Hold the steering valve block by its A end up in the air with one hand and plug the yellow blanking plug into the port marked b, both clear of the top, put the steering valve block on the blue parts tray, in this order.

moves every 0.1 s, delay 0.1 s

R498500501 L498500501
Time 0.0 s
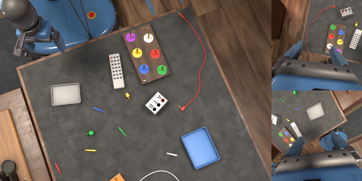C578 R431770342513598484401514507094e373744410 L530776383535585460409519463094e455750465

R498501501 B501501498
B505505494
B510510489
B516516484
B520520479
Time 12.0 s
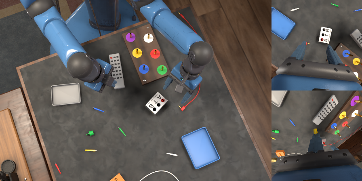C578 R480791321539592501536484592000e416772380 L536804311475591466426504567070e506779392

R479484512487478485500 L489505500
R481486510487482487500 L490505500501500500500
R483487508488485489500 L491505501502501500500
R485488507489488490500 L491504501
R487490507490490491500 L492504500501501501500
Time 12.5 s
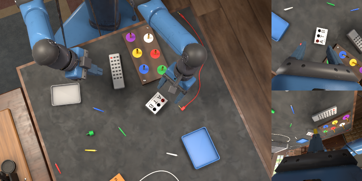C578 R470782326560580496502503600000e405777391 L531806312474591469426502568070e505779394

R487491507489490491500 L492504500
R486490506489490491500 L492504500501500500500
R485489507489491492500 L493504500501500500500
R488492505491493494500 L494503499
R494497502495497497500 L496502499501500500500
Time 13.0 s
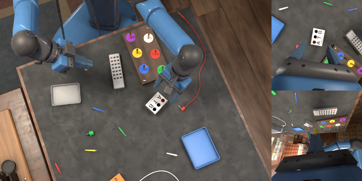C578 R464776331572569493487523596000e401778398 L528807312472591470427500568070e505779395

hold
hold
hold
L499501499
hold
hold
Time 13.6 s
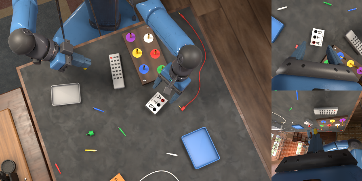C578 R463775331573568492487526596000e400779400 L528807313472592471427500568070e505779395

hold
hold
R498502498
R498503498
hold
R498502498
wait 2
L494515494
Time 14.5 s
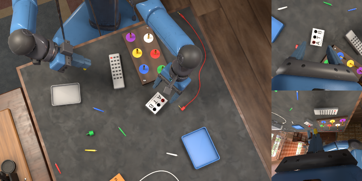C578 R463776331573568492487526596000e400779400 L528807312472592471427500568070e505779395

L490528490500501500500
L490529491
L492524492
L494519493
L495515495499500500500
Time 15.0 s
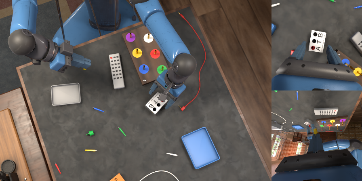C578 R463776330573568492487526596000e400779400 L524820309472592471427499569070e504779396

L496509497
hold
hold
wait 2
L499500499500500500460
L499500500500500500460
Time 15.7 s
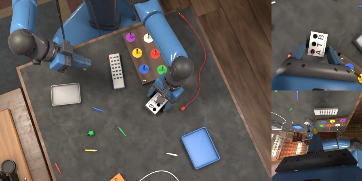C578 R463776331573568492487526596000e400779400 L523822308472591470427500569070e504779396

L499500500501500500460
L499501499501500500460
L499501499500500500460
L499501499500500500490
L499501499500500500490
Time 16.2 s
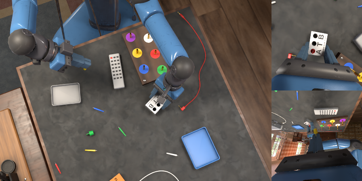C578 R463776331573568492487526596000e400779400 L523822308472591471427500569050e504779396

L499501499500500499490
hold
L498501499500500500500
hold
hold
R499500498 L495489499
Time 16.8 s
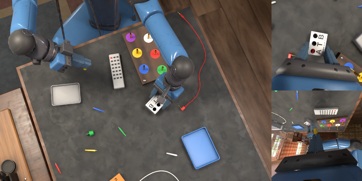C578 R463776330573568492487526596000e400779400 L523822308472591471427500569050e504779396

R501499497500499500500 L491475501499501501500
R502499496 L486465502497502503500
R502499496500499499500 L479460504496504505500
R502498496 L469465507494507506500
R502498495 L460473509491508508500
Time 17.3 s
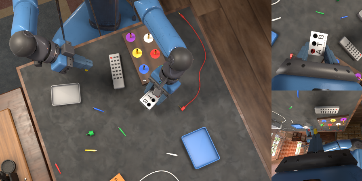C578 R465774329574567493485526595000e401778398 L514804310464587467432500573050e503779398

R502498495500499499500 L455481510489508510500
R502497495 L453486511489509511500
R503497495 L452488511489508511500
R504497495500499500500 L452488510489506511500
R504497494 L457490510490505510500
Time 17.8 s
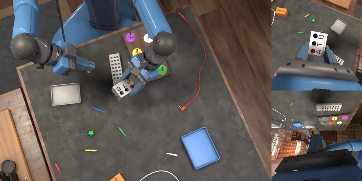C578 R468772327574567494484526595000e402778394 L489795317444570457443505582050e499777415

R506497492500499499500 L463492508491505509500
R514497486500498498500 L470493506493504507500
R521499480499498498500 L477495504495502505500
R517509484 L487498502497501503500
R509517491500499499500
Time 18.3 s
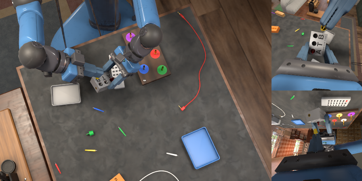C578 R476772320576565495482528594000e406776386 L475791320434558453447509584050e501774424

R503513496 L498501499
hold
hold
hold
hold
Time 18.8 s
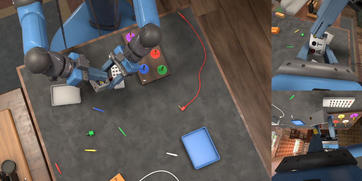C578 R477775319576564496482528594000e406776387 L475791320434558453447509584050e501774424

R497504498
R495507497
R494508496
R494509496
R494510496
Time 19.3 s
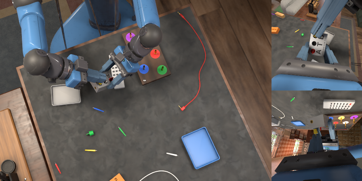C578 R476777318576564496482528594001e405776387 L475791320434558453447509584050e501774424

R494511496500501498500 L498501499501499501500
R495509496498506497500 L497500500502495503500
R496506497496511496500 L496498501503491504500
R496505498495513495500 L495497502504490505500
R496505498494513495500 L495497502504489505500
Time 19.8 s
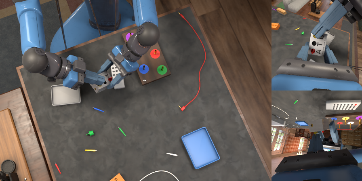C578 R475780317580558483496533594000e402778396 L474792321437559449438501579050e502773427

R497505497494513495500 L495497502503489505500
R496506496495514495500 L495497501503489505500
R496507496495514494500 L494497501504489506500
R496506496495512495500 L494497501504490505500
R496505498497508497500 L495497500502494503500
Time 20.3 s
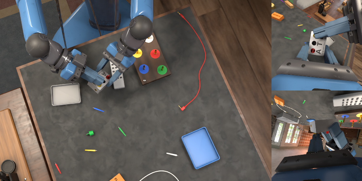C578 R474780316579546459522542588000e397779411 L473791322443559442424489564050e507771433

R497505498
L498498499
L498498499
hold
hold
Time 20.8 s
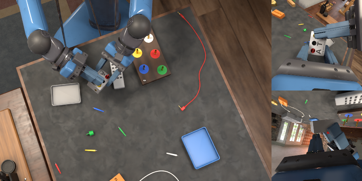C578 R474780316578544456525542587000e397779412 L472791322444559442423488563050e507771433

R497505497504502501500
R497505496508502501500 L498498500498501501500
R497506496509496502500 L500498498496505499500
R497506497508489504500 L501498498495510498500
R497507497507486505500 L502498497494512497500
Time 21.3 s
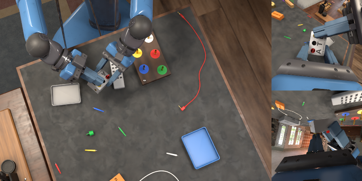C578 R474781316580550467518533593000e399779405 L473792322441558445428492569050e505771431

R497507497507485505500 L502498497494513497500
R497507498507484505500 L502498497494513497500
R497506498507485505500 L502498497494513497500
R497507498507485506500 L502498497494513498500
R497507498507486506500 L502498497494513498500
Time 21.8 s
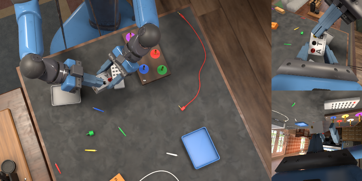C578 R473782316581559498488521597002e403776388 L475792320433558454445503584050e501774423

R497506498504491504500 L500498498496509499500
R497505498501496502500
L498497500498502500500
hold
R498504499
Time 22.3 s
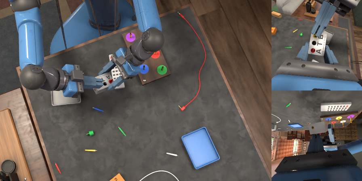C578 R473782316580560506480517596003e404775384 L476792320431558457451507587050e501775421

hold
hold
R499502500
R500499501
R500498501
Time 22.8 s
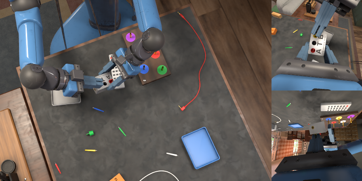C578 R473782316579561506480517596002e404775384 L476792320431558457451507587050e501775421

R501498501
R501499500501499500500
R500499500
hold
hold
R498501500500500500500
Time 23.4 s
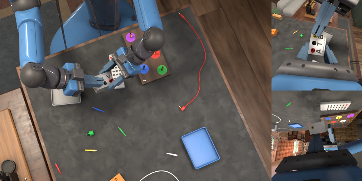C578 R474781316579562506480516597002e405775383 L476791320430557456452507587050e500775421

hold
R499501499
hold
R498501499500500500500
hold
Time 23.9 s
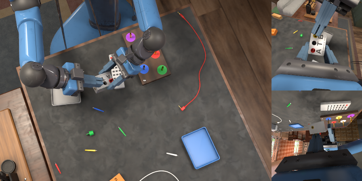C578 R473781316579562505481517597002e404775384 L476791320430557456452507587050e500775421

R499501500
hold
R499501499500499500513
hold
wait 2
R499501500
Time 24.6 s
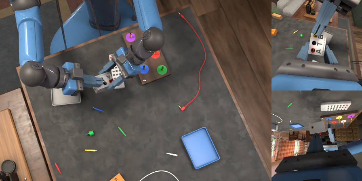C578 R473781316578562504482517597002e404775384 L476791320430557457452507587050e500775421

hold
hold
R494494500501498499500
R488483501
R476481502499500499500 L507502493501501499500
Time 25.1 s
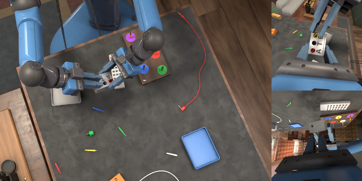C578 R472778317579561506480517597015e404775383 L476791320430557457452507588050e500775421

R464487504498502498500 L522504485501501497500
R460495504497504497500 L533506477501502496500
R464500503498504497500 L539507473502502495500
R475502501499502498500 L543507471502503494500
L544507470501503493500
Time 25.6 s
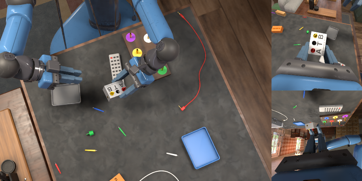C578 R454772319582558499486521597015e399777389 L492793310433563461456508589050e502779401

L544507470502502493500
L544507471502502494500
L544506472502502494500
L543506472503502494500
L543506471503502495500
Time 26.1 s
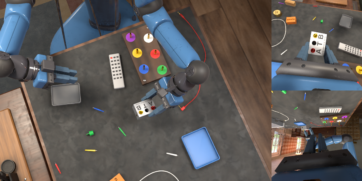C578 R453773319582558499486522597015e399777389 L517797295438571467462510592050e514777377

L543506471503501495500
L543506471504500495500
L544506471504500495500
L543506472504500495500
L543506472504499495500
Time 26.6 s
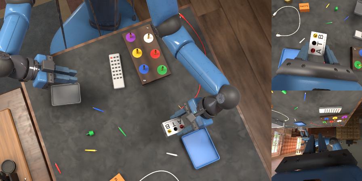C578 R453773319582558499486522597015e399777389 L542800279444579474465506593050e530767357

L540512473504498495500
L536520476504498496500
L528525482504498497500
L519525488503498497500
L509518493
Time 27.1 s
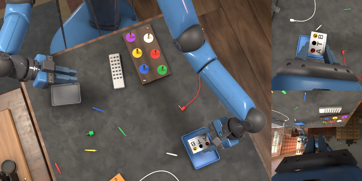C578 R453773319582558499486522597015e399777389 L563810267449584479462500593050e543751342

hold
L498501500500500499500
hold
hold
hold
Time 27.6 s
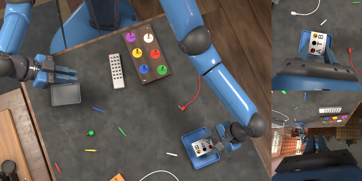C578 R453773319582558499486522597015e399777389 L564813266451585480462500592050e543750341

hold
L498499500
hold
L497498501
hold
